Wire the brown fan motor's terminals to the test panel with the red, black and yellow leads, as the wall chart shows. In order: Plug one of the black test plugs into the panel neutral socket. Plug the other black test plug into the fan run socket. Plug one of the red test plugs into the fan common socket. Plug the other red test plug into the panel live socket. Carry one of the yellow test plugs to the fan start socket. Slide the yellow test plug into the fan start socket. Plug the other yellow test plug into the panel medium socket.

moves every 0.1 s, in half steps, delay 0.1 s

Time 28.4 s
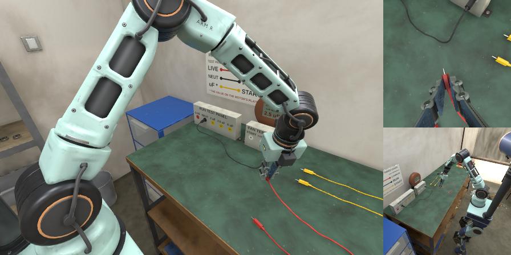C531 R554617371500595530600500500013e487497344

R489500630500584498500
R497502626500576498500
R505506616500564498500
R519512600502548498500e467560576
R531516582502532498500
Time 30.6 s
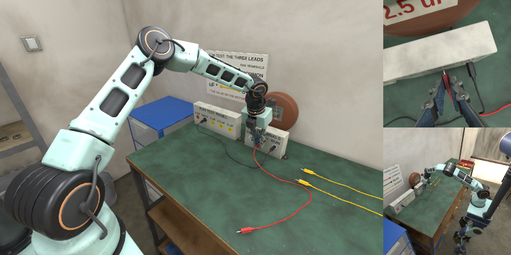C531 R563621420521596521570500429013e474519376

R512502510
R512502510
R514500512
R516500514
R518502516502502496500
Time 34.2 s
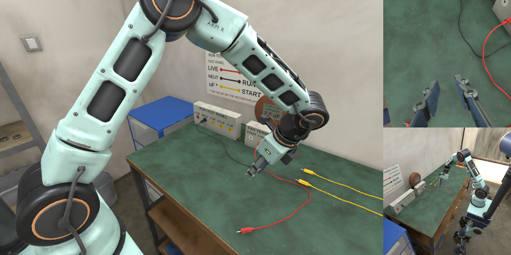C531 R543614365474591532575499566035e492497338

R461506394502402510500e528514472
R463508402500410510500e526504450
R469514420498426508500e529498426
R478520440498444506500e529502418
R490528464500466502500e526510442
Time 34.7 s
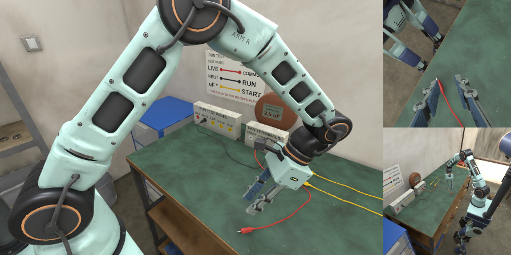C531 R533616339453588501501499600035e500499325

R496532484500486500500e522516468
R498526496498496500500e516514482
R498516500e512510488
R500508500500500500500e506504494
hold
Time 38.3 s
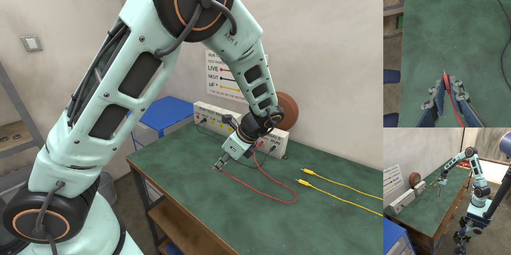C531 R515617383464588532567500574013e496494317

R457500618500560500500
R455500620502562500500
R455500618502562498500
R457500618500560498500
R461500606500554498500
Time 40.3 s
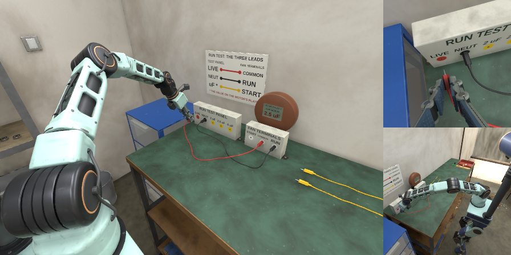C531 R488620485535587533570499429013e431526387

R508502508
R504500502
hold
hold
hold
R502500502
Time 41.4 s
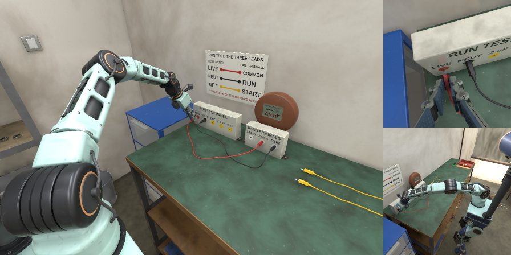C531 R492621489535587535570500429013e435530389

R508500508
R510502510
R512502510
R512502512
R512500512
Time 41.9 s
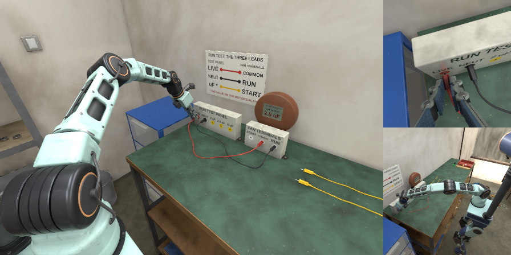C531 R493621491535587534570500429013e437533390

R514502514
R518502516
R518500516
R514500512
R512500510
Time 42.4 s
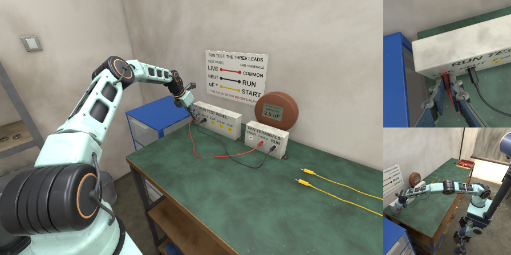C531 R494621492534588533570500429013e440535391

R510500508
R506500504
R502500502
R500500500
R500500498
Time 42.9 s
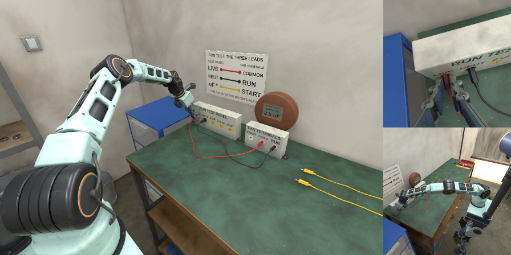C531 R494621492535587534570500429013e439534391

hold
hold
R500500500498500500512
hold
R500500500500500500500
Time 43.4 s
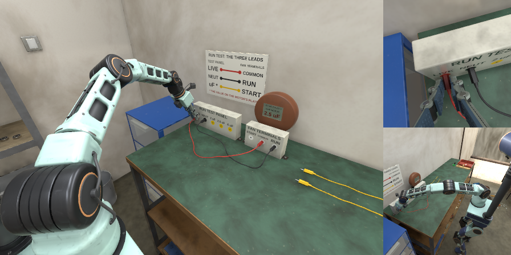C531 R494621492535587534570500429016e439534390

hold
R498498498500500500509
R494490496
R490478492
R486462482
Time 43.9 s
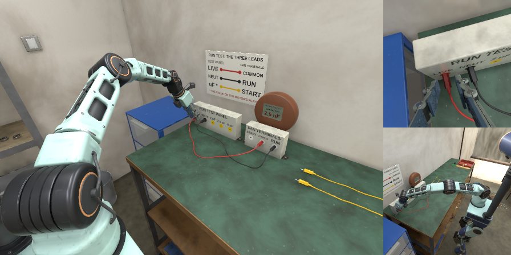C531 R494620491535587534570500429035e438533390

R486454474500498500500
R502462464500492502500
R524478452496484504500
R553490434494474504500
R571492417494466506500
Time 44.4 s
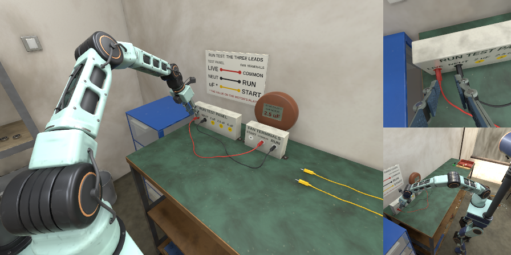C531 R494611483532588536575500433035e437519384

R585494405492462506500
R589494401490460506500e609450439
R589496399490458506500e607464437
R591496397490456506500e605476435
R591496399490456506500
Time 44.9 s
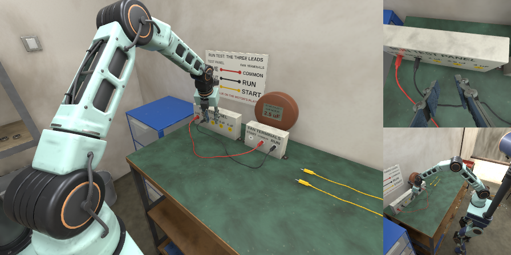C531 R519610455514592538595499467035e464503368

R591496401490458504500
R589496401490458502500
R589496401490458502500
R591496401490458502500
R591498401490456500500
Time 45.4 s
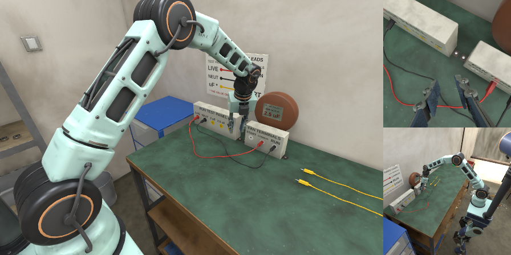C531 R543608428498595532600500507035e487503352

R589496401490456498500
R589496401492458498500
R589496401492458498500e552542474
R587498403492458496500
R587498405492458494500
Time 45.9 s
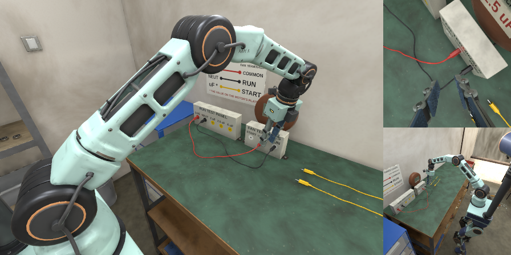C531 R568607401489597521589500546035e503512343

R585500405492460494500
R577508413492464496500
R567520425494468496500
R548540446496476496500
R530552464496486496500
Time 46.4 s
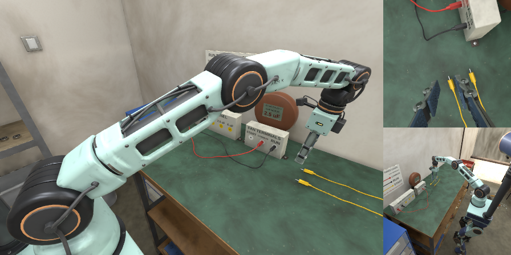C531 R589609378488599511568501573035e517528336

R514556484498494496500
R504550496500498498500
R500534500
R500520500
hold
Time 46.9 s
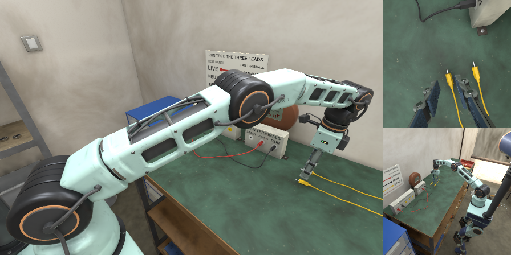C531 R591622375488599509565500576035e520536335

hold
hold
hold
R502504500
R504512500
R506524500
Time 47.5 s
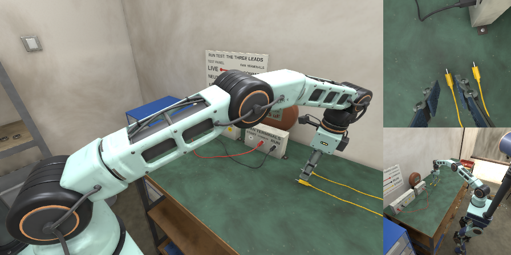C531 R592622375489599509565500576035e520536335

R508532500500498500495
R506538498
R504538498500500500495
R502528500
R502514500500500498473
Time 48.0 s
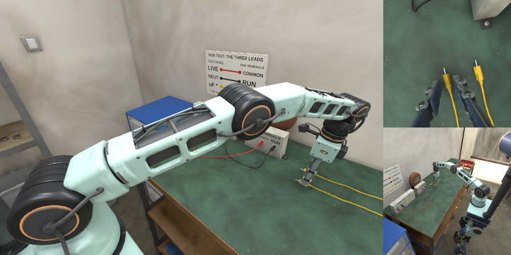C531 R593630374488599509564501577028e522544335

R502506500
hold
hold
hold
hold
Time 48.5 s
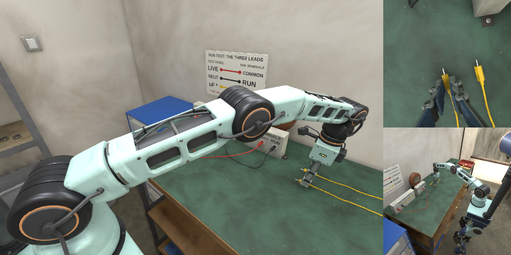C531 R593633374489599509564500577012e522544335

R500492498
R500478500
R500452502500502500500
R498432506500504500500
R486430514500514500500
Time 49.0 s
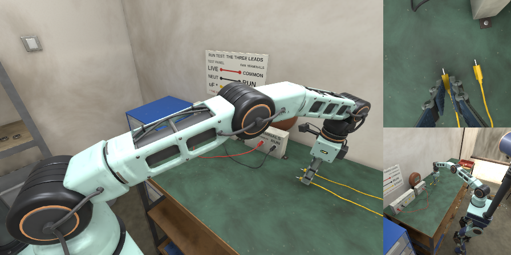C531 R593628374489599509565500576012e521541335

R472442528500528500500
R454462546500546500500
R435476561500562502500
R423484573500574500500
R419482581500582500500
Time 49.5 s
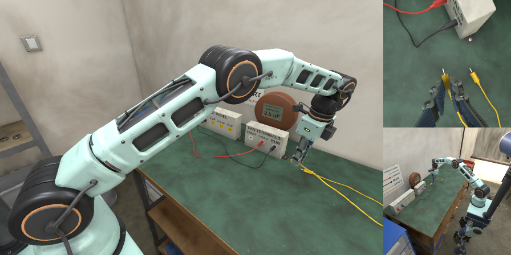C531 R584615384492599513586500551012e513522338

R415482583498584500500e420438553
R417484581498584500500e418452559
R417486583500584500500e418462557
R421486581500582500500
R431494577500576500500
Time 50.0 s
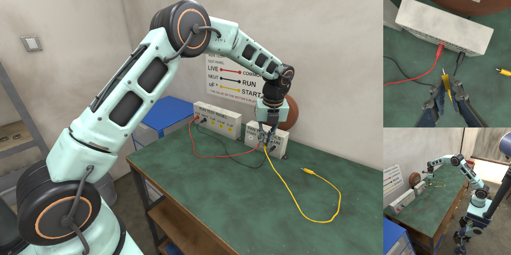C531 R561610406504599515597500475012e491506352

R445508572500564500500
R467526562500546500500
R492540550500530500500
R508546536502516500500
R516542522
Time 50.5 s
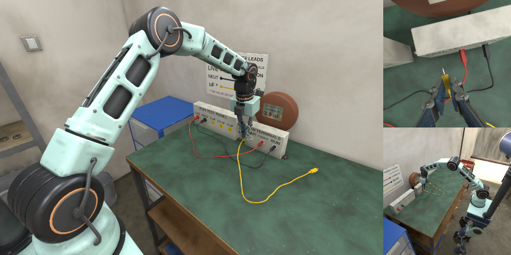C531 R549615424510599510572500430012e480510366

R514528512
R508516506
hold
R500502502
hold
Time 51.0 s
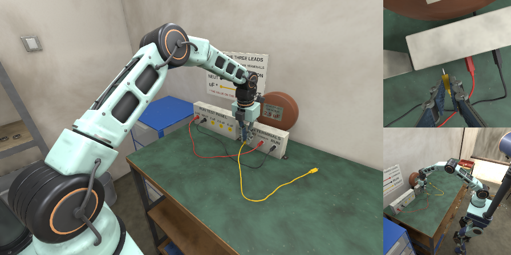C531 R551621428511599511570500429012e483516368

R500500500
hold
R504498502
R506496506
R508498508
R508500508
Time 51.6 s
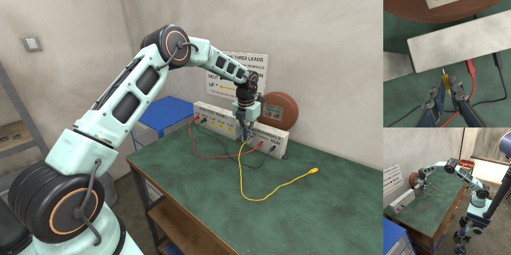C531 R552621429511599511570500429012e483517369

R508502508
R508500508
R508500508
R510500510500502498500
R512500510
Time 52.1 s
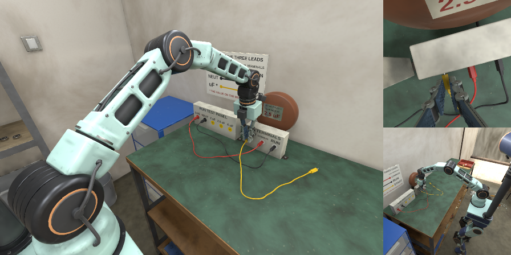C531 R554621430510599511570500429012e485520370

R512500512
R514500512
R516500514
R518502516
hold
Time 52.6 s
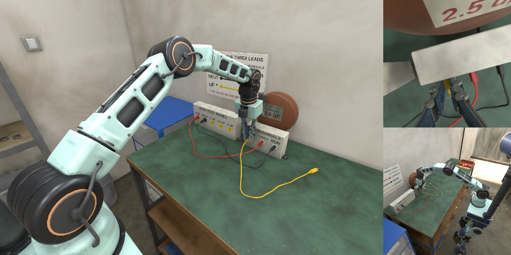C531 R555621432510599510570500428012e486523371

hold
R510500508
R508500506
R504500502
R500500498
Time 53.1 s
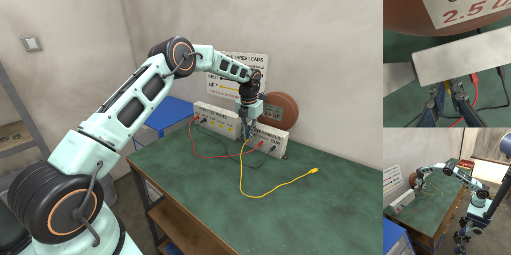C531 R555621432510599510570500428012e486523371

R500500498
R500500498
hold
hold
R500500498500500500514
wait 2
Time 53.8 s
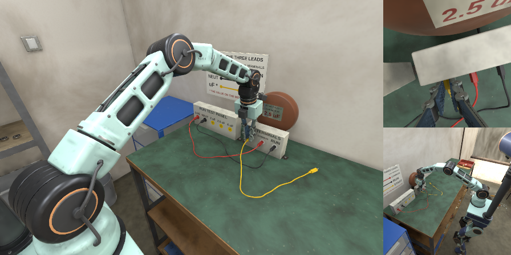C531 R555621432511599511570500428013e486521370

hold
R498498500500500500509
R496490496
R492480492
R484464484
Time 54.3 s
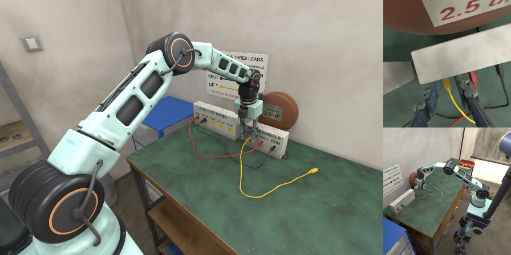C531 R555620431511599511570500428035e485520370

R484456476
R498460466500504500500
R516474454500508498500
R541486438502512496500
R561490424506516494500
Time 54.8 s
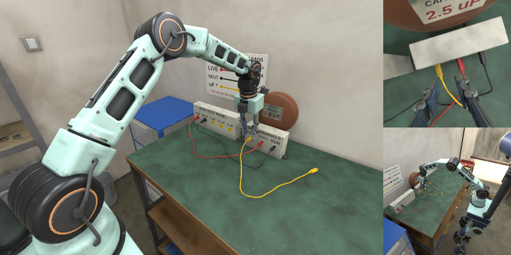C531 R554611424513599511568500426035e482510365

R575492411506518494500
R579492405506520492500e520484466
R581490403506520490500
R583492403504520490500
R585500411504520492500
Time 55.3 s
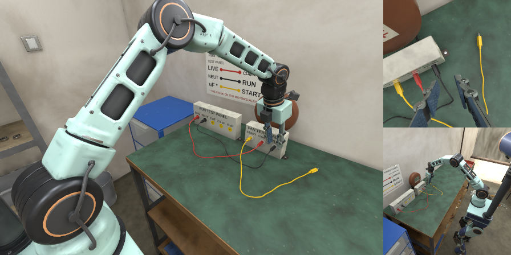C531 R574609400522597514554500416035e487505355

R587510423504520492500
R582522447502516492500
R574534473502512494500
R560542502502508494500
R550546520
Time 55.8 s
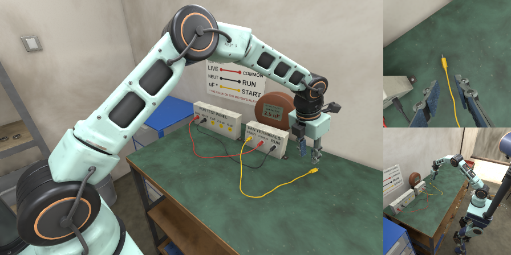C531 R596612383530595513540500408035e499512349

R536542528
R526534524
R516522516
R508512510
R504504506
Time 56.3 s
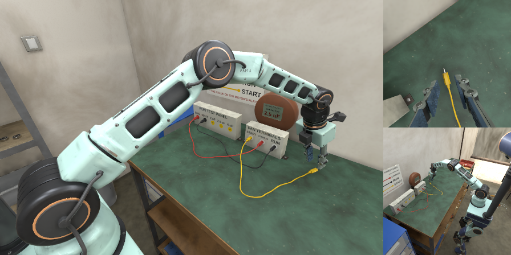C531 R605622388531594513539500408035e506525352

hold
hold
R500500500
R500504500
R500510500
R500522500
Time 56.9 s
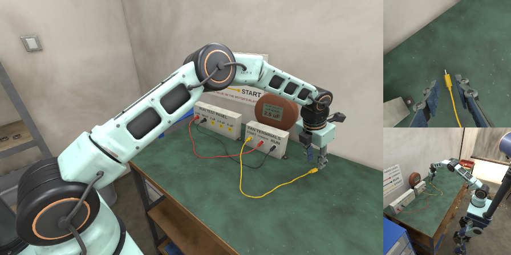C531 R606623389532594513539500408035e506526352

R502532500500500500495
R502536500
R500534500500500500494
R500524500
R498516500500500500474
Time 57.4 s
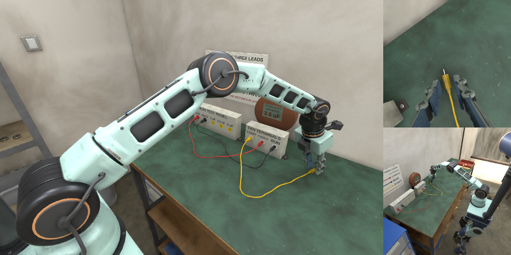C531 R606631389532594513539500408027e508530353

hold
R498500500
hold
hold
hold
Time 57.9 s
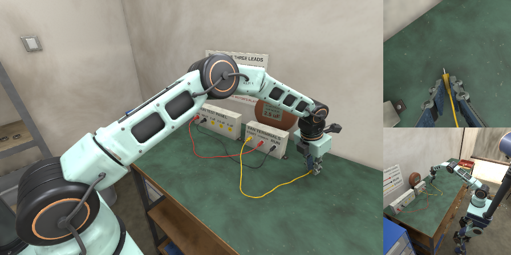C531 R606633388532594513539500408014e508531353

R496494496
R490484490
R476462480
R462444474500498502500
R442430480500496502500
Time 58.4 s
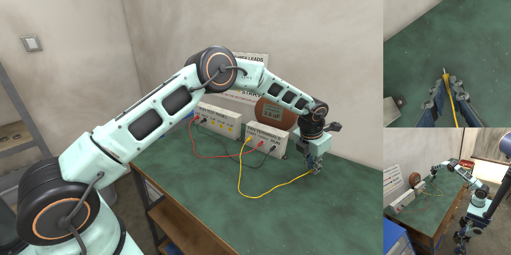C531 R604630387532594513538500408013e506525352

R424426491498496502500e434410495
R408432519498492502500e424420505
R400444547498490502500
R399456569498488502500
R401464585498488502500
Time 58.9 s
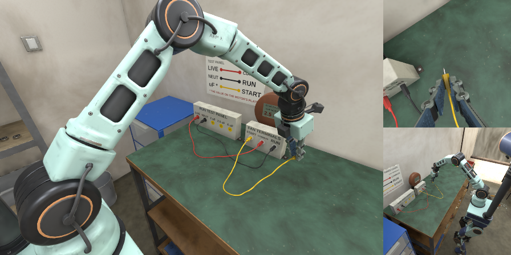C531 R582611388531594515544500410013e489503351

R403472591498486502500
R403480593500486502500
R405490593500486502500
R405502593500486500500
R405516593500488500500
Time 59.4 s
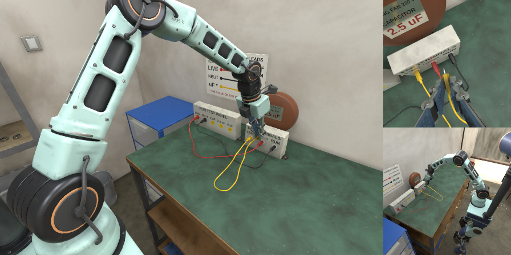C531 R556604412528594518555500417013e472496357

R405528589500488500500
R407536589502486502500
R409540587502486502500
R411536587502486500500e458530544
R419532583500488500500e460534544
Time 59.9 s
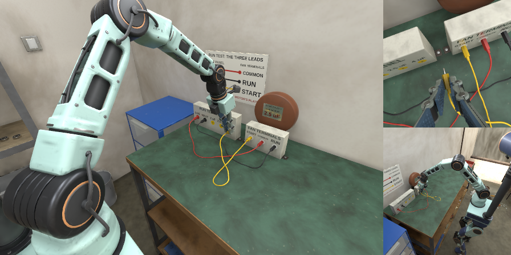C531 R530612436525594522565500424013e461500366

R439526574500490500500
R470522560
R496522548502496500500
R514522536
R518518522
